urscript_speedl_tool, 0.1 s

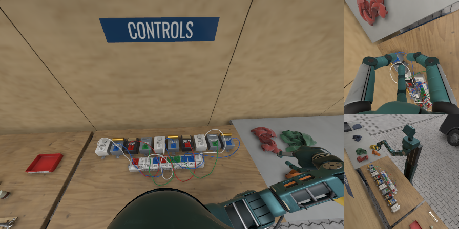R 554 545 238, 7 90 42, -77 32 -55, 27, tips 0 -22 153, 19 11 153, -19 11 153. Base. Camera 828, 0 72 70, 100 0 0

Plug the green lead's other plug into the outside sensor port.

speedl(in_tool([0.003, 0.001, -0.007, 0.00, 0.00, 0.00]), a=5)
rq_move(209)
set_thumb([0.000, 0.000, 0.000])
set_index([0.000, 0.000, 0.000])
set_middle([0.000, 0.000, 0.000])
set_base([0.000, 0.000, 0.00])
